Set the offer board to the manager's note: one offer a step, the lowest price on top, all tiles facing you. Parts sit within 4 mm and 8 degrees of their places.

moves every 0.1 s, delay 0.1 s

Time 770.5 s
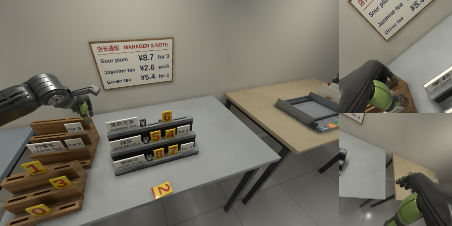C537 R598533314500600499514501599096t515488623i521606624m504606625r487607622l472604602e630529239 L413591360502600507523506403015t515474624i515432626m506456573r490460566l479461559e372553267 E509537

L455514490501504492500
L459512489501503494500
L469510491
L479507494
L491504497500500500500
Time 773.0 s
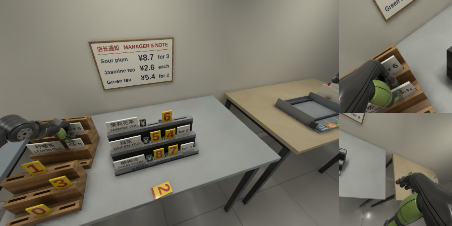C537 R598534314500600499514501599096t515488623i521606624m504606625r487607622l472604602e630529239 L391616355513599509518506402000t515464624i517448626m506456569r490460562l479461555e369556254 E509537

L500484499m500500497r500500497l500499498
L500484499
L501487499t501492498m500500497r499499498l500499498
L501492498
hold
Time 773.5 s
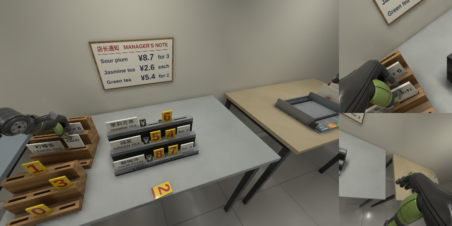C537 R598533314500600499514501599096t515488623i521606624m504606625r487607622l472604602e630529239 L391610355513599509518506402000t515464624i517448626m506456565r490459558l478459552e369556253 E509537

L500498499t501493498m500499499r500499499
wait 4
L501499499
hold
hold
L501498498
hold
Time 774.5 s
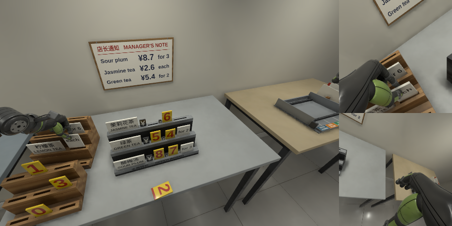C537 R598533314500600499514501599096t515488623i521606624m504606625r487607622l472604602e630529239 L391610355513599509518506402000t515464624i517448626m506455564r490458558l478459552e369556253 E509537

L501494499
L502483499
L507472500
L516465503500499500500
L527465507
